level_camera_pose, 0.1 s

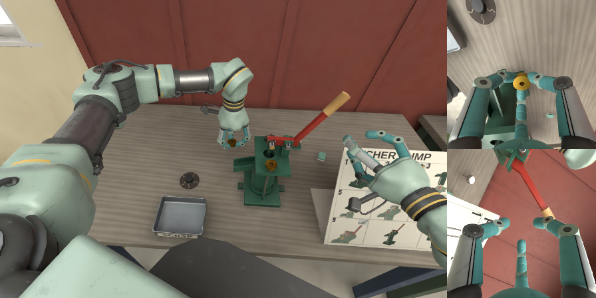R 301 359 336, -23 12 97, -3 -99 11, 46, tips 0 -31 147, 27 15 146, -27 16 146. L 28 528 503, 0 100 1, -21 0 98, 23, tips 0 20 146, 17 -10 146, -16 -10 145. Base. Head 26 48. Camera 674, 0 75 67, 100 0 0
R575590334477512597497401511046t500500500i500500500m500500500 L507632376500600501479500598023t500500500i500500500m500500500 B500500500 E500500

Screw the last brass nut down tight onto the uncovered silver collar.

L512616373500600500479500598008t500489495i486509492m513508493
